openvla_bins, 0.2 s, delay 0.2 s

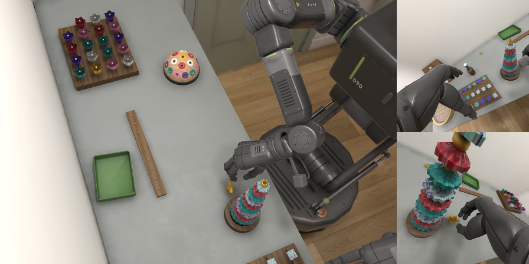R 115 118 972, -15 54 83, -99 -10 -12, 16, tips 16 33 123, 23 64 125, 6 64 124, -10 40 65, -21 39 59. L 299 235 687, -13 40 91, 92 -30 26, 96, tips 15 12 123, 21 -106 124, 4 -106 125, -13 -107 122, -28 -104 102. Camera 978, 9 -47 -88

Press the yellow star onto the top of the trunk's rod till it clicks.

125 130 129 128 128 128 68 128 128 128 128 128 128 128 128 128 128 128 128 128 128 128 128 128 128 128 128 128 255 128 128 128 128 128 128 128 128 128 128 128 128 128 128 128
